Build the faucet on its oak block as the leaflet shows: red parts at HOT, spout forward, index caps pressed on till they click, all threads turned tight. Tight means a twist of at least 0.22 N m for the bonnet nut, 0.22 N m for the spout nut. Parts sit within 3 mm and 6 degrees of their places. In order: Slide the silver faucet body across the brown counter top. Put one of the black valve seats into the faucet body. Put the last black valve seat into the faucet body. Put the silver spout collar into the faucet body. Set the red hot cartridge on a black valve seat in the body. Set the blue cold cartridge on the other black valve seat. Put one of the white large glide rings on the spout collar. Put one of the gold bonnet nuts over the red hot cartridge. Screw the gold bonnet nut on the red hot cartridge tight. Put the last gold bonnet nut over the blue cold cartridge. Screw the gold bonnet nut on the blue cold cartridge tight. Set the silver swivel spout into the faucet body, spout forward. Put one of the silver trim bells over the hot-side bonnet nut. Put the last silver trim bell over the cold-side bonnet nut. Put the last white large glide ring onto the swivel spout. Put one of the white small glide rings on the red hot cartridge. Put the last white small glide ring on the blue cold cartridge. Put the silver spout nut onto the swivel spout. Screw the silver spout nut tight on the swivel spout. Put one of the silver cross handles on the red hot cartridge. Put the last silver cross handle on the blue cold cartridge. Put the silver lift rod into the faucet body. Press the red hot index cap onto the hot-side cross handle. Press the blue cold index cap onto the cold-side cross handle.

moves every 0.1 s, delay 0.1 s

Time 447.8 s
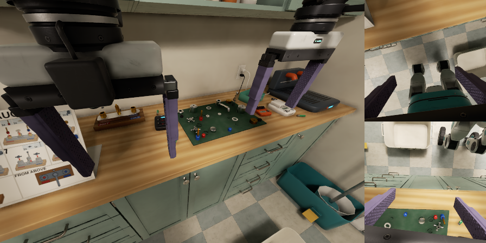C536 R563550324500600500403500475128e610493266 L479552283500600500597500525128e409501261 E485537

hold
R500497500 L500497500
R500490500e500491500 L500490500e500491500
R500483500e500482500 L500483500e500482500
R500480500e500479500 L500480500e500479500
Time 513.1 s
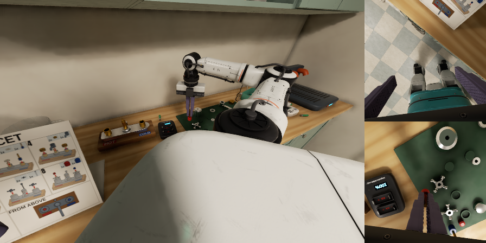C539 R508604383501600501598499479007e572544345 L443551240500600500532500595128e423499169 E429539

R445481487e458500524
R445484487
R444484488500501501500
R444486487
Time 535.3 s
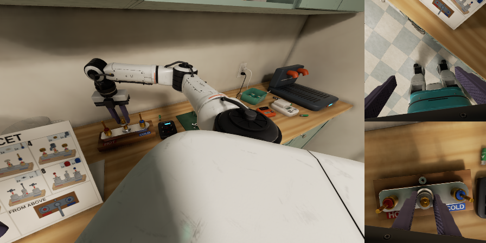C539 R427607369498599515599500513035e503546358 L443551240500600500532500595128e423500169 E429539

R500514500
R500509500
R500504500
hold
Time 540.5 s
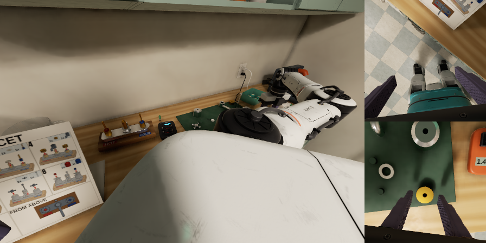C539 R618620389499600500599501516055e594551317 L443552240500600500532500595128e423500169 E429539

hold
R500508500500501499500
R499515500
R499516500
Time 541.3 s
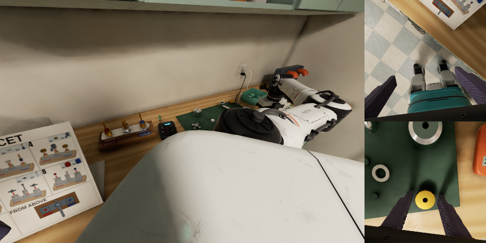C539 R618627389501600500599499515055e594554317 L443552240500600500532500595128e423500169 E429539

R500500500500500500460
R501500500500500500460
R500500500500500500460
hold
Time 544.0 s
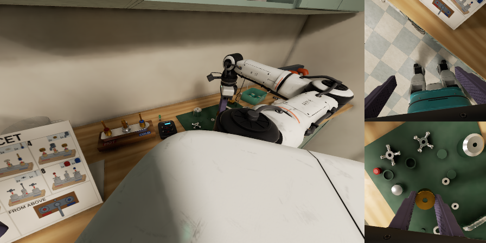C539 R550605385501600500513500599040e593546321 L443551240500600500532500595128e423500169 E429539

R441488494500469501500e480496529
R441489494500468500500e476498531
R441489493500468500500e472499533
R441490492499469501500e469499531
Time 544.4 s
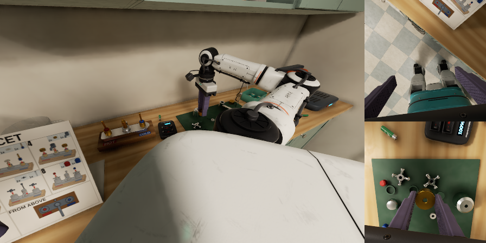C539 R524600382501600501465500594040e584545334 L443551240500600500532500595128e423500169 E429539

R442491492499469501500e465499531
R442491492500468501500
R441492491500468501500
R441493490500468500500
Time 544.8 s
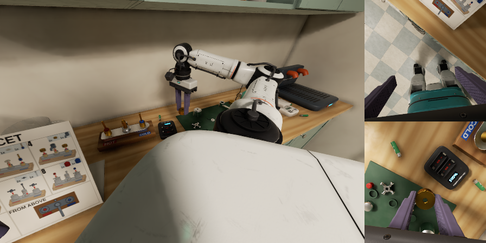C539 R498596378500600500425500566040e568544348 L443552240500600500532500595128e423500169 E429539

R441493489500469501500
R441494489500469501500
R441495488501468501500
R442496488501468501500
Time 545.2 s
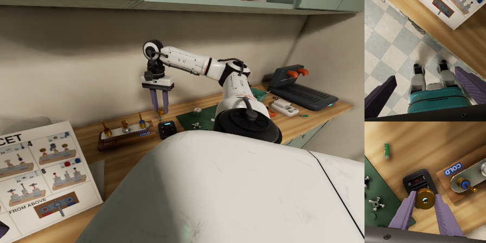C539 R472593373500600499403500523040e546544358 L443552240500600500532500595128e423500169 E429539

R442496488500469501500
R442496487500469501500
R441496487501468501500e445494496
R441496487501468501500
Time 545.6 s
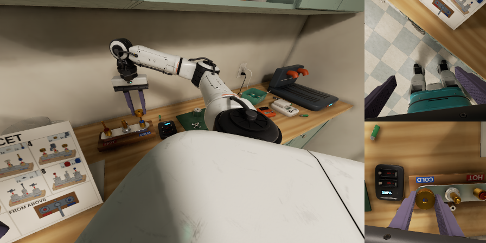C539 R446591368500600499403500474040e521544361 L443551240500600500532500595128e423500169 E429539

R441495487501469501500
R442496487500469501500
R445497489500470501500
R451499490501474501500
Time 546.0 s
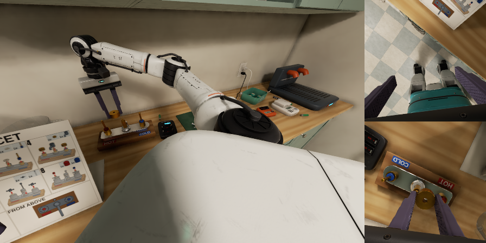C539 R420589362501600498426499432040e496540355 L443551240500600500532500595128e423500169 E429539

R466505493501482501500
R481510497501490502500
R492508500501496502500
R498503501
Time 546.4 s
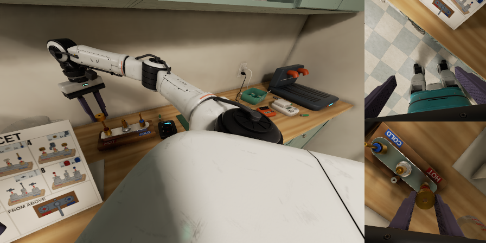C539 R407592359500600499445499417040e480539347 L443551240500600500532500595128e423500169 E429539

R500500500500500500500
hold
R500501501
R500505501
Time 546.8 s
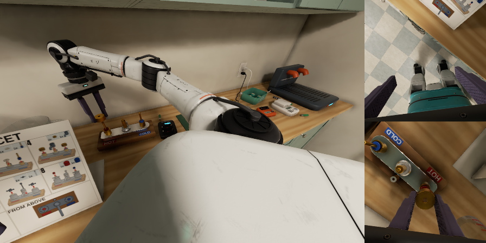C539 R407592359500600499445499417040e480539347 L443551240500600500532500595128e423500169 E429539

R500509500500500499500
R500510500
R500510500
R501509500
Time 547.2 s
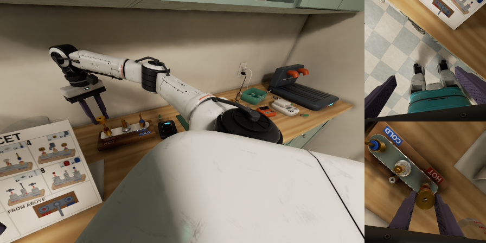C539 R407595359500600499445499416040e480540346 L443551240500600500532500595128e423500169 E429539

R500507501
R500504500
hold
R500500500
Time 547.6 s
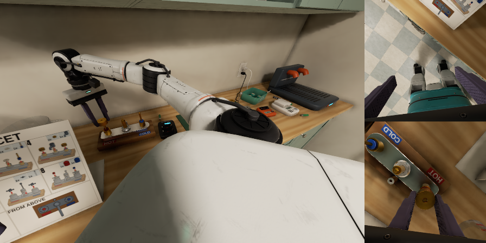C539 R407598359500600499445500416040e480542347 L443551240500600500532500595128e423500169 E429539

hold
R500501500500499500500
R500508500500495500500
R500516500500490500500
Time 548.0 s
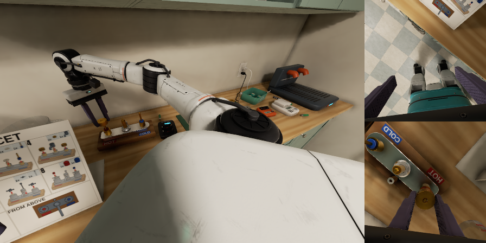C539 R407599359500600499446499416040e480542347 L443551240500600500532500595128e423500169 E429539

R500520500500488500500
R500520500500488500500
R501516500500493500500
R500510501500497501500
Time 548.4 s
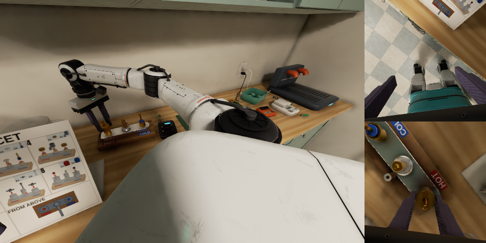C539 R407608359501600499462499408040e481546347 L443551240500600500532500595128e423500169 E429539

hold
hold
hold
R499502501500523500500
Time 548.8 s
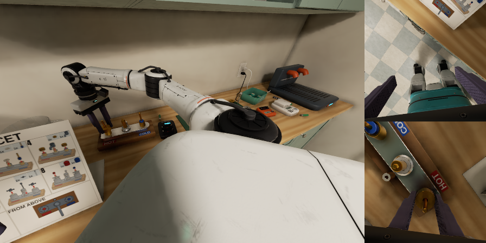C539 R407609359500600499463499407040e481546348 L443551240500600500532500595128e423500169 E429539

R499502501500546500500
R499501501500554500500
R499501501500554499500
R499501501500554499500
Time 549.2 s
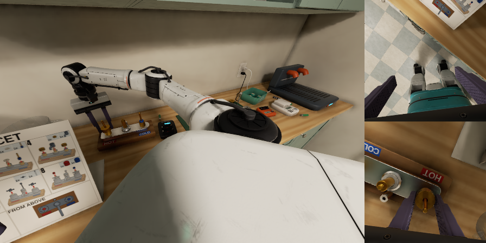C539 R407609359500600499415499448040e481547348 L443551240500600500532500595128e423500169 E429539

R499501501500555500500
R499501501501555500500
R500501501500555499500
R500501501500555499500
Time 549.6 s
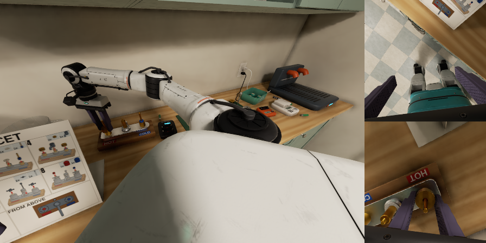C539 R407609359500600499404500527040e481547348 L443551240500600500532500595128e423500169 E429539

R500501501500555499500
R500501501500555499500
R500501501500555499500
R500501501500555499500
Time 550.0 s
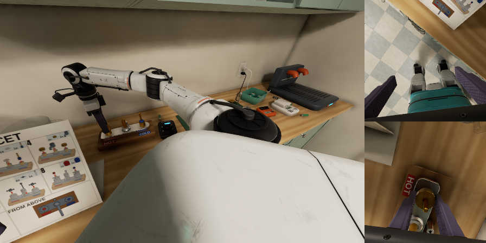C539 R407609359499600499454500589040e481548348 L443551240500600500532500595128e423500169 E429539

R500501501500555500500
R500501501500555500500
R500501501499554500500
R500501500499554500500
